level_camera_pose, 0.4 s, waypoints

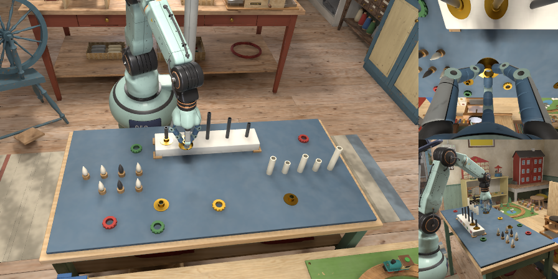R -31 763 787, 0 100 -2, 93 -1 -37, 16, tips 0 -16 146, 14 8 146, -14 8 146. Base. Camera 913, 4 69 72, 100 -6 0
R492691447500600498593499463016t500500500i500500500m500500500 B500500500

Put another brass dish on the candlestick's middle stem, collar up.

R505674467501600499593499463001t500509496i488493494m512494494
